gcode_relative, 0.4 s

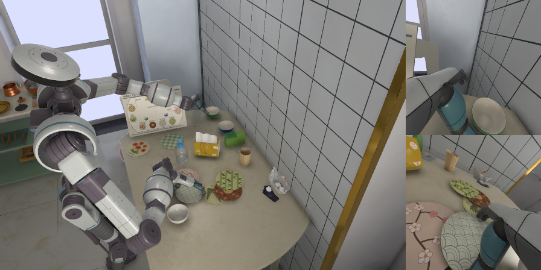R 512 -111 11, 2 1 -100, 89 -46 2, 119, tips 25 -28 143, 30 146 143, 6 148 143. L 853 542 107, 67 0 -74, 0 -100 0, 119, tips 22 37 137, 30 -152 138, 6 -153 139. Base. Camera 229 -1295 1441, 24 73 -64, 94 -35 -4

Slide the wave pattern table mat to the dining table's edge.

T1 G91 G1 X-82.2 Y20.3 Z2.5 A-0.4 B1.3 C14.6 S119.0
T1 M100 (thumb) -0.2 4.0 1.7
T1 M100 (index) -0.2 -2.2 1.2
T1 M100 (middle) -0.3 -0.9 0.3
